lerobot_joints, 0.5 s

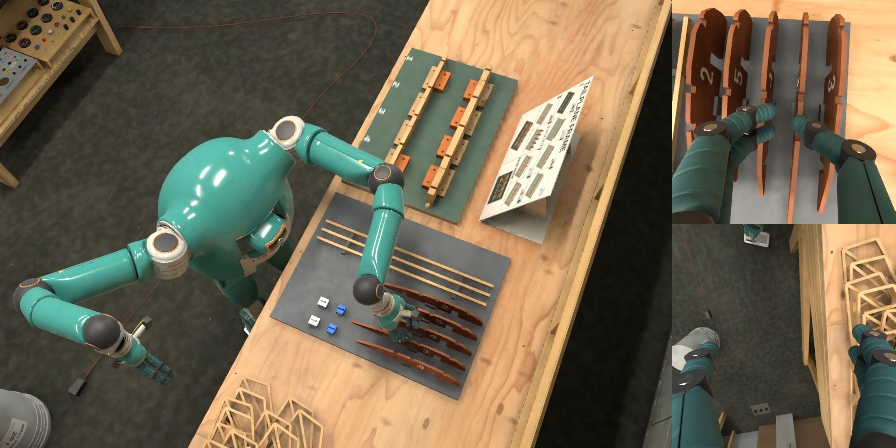R joints 101 131 -57 118 125 -111 10, 225 -455 236, 4 3 -100, 98 18 5, 126, tips 0 -75 146, 12 74 147, -12 74 147. L joints 112 35 -81 75 -104 88 -7, 619 61 97, 43 20 -88, 33 -94 -5, 15, tips 0 16 145, 12 -15 147, -12 -15 147. Torso joints 466. Base. Camera 880 -369 1681, -35 30 -89, 73 68 -6
{"right_j1.pos": 101.3, "right_j2.pos": 131.1, "right_j3.pos": -57.0, "right_j4.pos": 117.9, "right_j5.pos": 125.3, "right_j6.pos": -110.6, "right_j7.pos": 9.8, "right_grip.pos": 100, "right_thumb_x.pos": 0.0, "right_thumb_y.pos": -74.9, "right_thumb_z.pos": 145.6, "right_index_x.pos": 11.5, "right_index_y.pos": 73.6, "right_index_z.pos": 146.7, "right_middle_x.pos": -11.5, "right_middle_y.pos": 73.7, "right_middle_z.pos": 146.7, "left_j1.pos": 111.6, "left_j2.pos": 35.1, "left_j3.pos": -81.1, "left_j4.pos": 75.1, "left_j5.pos": -104.5, "left_j6.pos": 88.1, "left_j7.pos": -7.4, "left_grip.pos": 12, "left_thumb_x.pos": 0.0, "left_thumb_y.pos": 16.5, "left_thumb_z.pos": 145.4, "left_index_x.pos": 11.5, "left_index_y.pos": -15.3, "left_index_z.pos": 146.6, "left_middle_x.pos": -11.5, "left_middle_y.pos": -15.5, "left_middle_z.pos": 146.8, "t1.pos": 466.1, "forward.pos": 0.0, "left.pos": 0.0, "turn_left.pos": 0.0}

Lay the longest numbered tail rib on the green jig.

{"right_j1.pos": 101.3, "right_j2.pos": 131.1, "right_j3.pos": -57.1, "right_j4.pos": 117.9, "right_j5.pos": 125.3, "right_j6.pos": -110.6, "right_j7.pos": 9.7, "right_grip.pos": 100, "right_thumb_x.pos": 0.0, "right_thumb_y.pos": -74.9, "right_thumb_z.pos": 145.6, "right_index_x.pos": 11.5, "right_index_y.pos": 73.6, "right_index_z.pos": 146.8, "right_middle_x.pos": -11.5, "right_middle_y.pos": 73.6, "right_middle_z.pos": 146.8, "left_j1.pos": 111.3, "left_j2.pos": 31.4, "left_j3.pos": -82.3, "left_j4.pos": 70.8, "left_j5.pos": -107.0, "left_j6.pos": 86.1, "left_j7.pos": -7.2, "left_grip.pos": 12, "left_thumb_x.pos": 0.0, "left_thumb_y.pos": 17.0, "left_thumb_z.pos": 145.4, "left_index_x.pos": 11.5, "left_index_y.pos": -15.2, "left_index_z.pos": 146.9, "left_middle_x.pos": -11.5, "left_middle_y.pos": -15.1, "left_middle_z.pos": 146.9, "t1.pos": 466.1, "forward.pos": -0.1, "left.pos": 0.2, "turn_left.pos": 0.0}
